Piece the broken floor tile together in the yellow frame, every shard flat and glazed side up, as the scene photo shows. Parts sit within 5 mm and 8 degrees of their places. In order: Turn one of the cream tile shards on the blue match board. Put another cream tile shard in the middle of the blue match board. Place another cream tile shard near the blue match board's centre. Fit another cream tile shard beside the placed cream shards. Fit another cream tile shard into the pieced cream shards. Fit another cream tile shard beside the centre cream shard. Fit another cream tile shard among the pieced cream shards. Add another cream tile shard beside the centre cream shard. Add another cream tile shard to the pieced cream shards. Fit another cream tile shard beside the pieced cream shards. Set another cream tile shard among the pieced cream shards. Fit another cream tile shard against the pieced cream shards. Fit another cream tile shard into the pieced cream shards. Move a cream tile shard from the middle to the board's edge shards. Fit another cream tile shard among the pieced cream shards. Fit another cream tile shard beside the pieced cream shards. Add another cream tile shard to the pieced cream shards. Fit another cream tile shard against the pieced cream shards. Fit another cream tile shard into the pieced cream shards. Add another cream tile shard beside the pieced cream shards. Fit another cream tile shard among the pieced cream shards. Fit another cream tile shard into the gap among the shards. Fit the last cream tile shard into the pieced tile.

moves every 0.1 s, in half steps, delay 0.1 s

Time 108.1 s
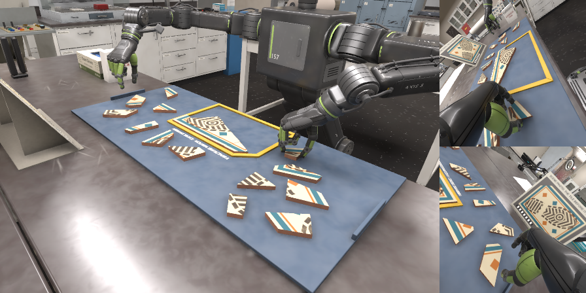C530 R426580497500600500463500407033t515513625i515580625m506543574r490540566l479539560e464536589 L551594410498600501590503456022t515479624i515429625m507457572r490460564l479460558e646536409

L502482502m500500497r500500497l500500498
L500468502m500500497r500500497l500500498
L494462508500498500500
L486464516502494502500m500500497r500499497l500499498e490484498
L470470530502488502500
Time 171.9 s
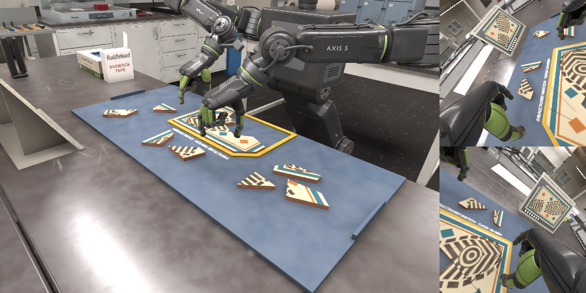C530 R481581464495600496416494446047t515505624i515589625m507544574r490540566l479539560e467514543 L505578399499600500600501498042t515492624i516414626m506457574r490460566l478461560e604525401

R410498501e488512534 L510506492
R426498525500502498500
R446500550502502498500 L500498504
R460502564502502498500
R472508564502502498500
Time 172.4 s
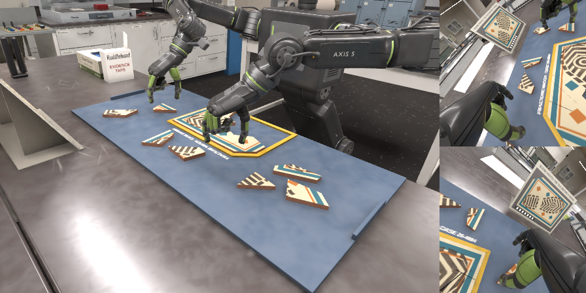C530 R460581469498600499415497448047t515505624i515589625m507544574r490540566l479539560e464517555 L507580397499600500600501498042t515492624i516414626m506457574r490460566l478461560e606527400

R482516558e496508552
R490526544
R494528526
R498520514502502498500
hold
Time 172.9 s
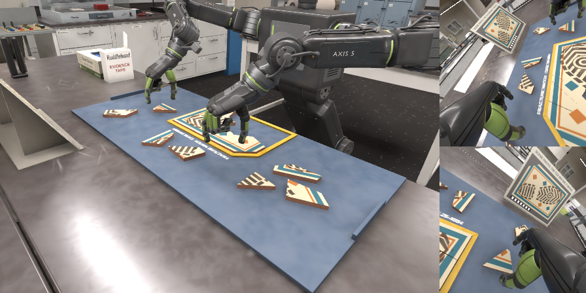C530 R456587481499600500415499448047t515505624i515589625m507544574r490540566l479539560e462521567 L507580397499600500600501498042t515492624i516414626m506457574r490460566l478461560e606527400

R502498502500500500500
hold
R502500500
R502508500
R500516498500500502500
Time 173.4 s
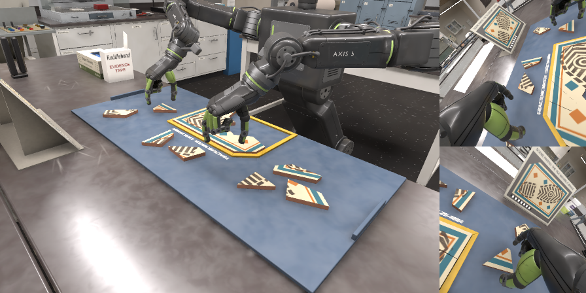C530 R456588481499600500414499448047t515505624i515589625m507544574r490540566l479539560e462521567 L507580397499600500600501498042t515492624i516414626m506457574r490460566l478461560e606527400

R500522498
R502522500
R502516502
R500508502
R500504502
